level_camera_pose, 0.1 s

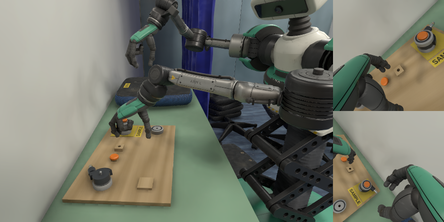R -89 141 785, 0 100 0, -92 0 -39, 40, tips 15 19 124, 24 74 126, 6 74 125, -10 40 66, -21 39 60. L -113 326 593, -1 100 4, 98 1 -18, 84, tips 15 3 124, 23 -96 126, 7 -96 125, -10 -40 66, -22 -39 57. Camera 412, -1 39 92, 100 2 0
R478535446500600500408500461040t500500500i500500500m500500500r500500500l500500500 L472581398499600504598501482084t500500500i500500500m500500500r500500500l500500500

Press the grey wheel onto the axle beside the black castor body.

R478536446500600500408500461040i501500500m500501500r500500499 L479581413499600503590502457084i500501500r500500501l500500502
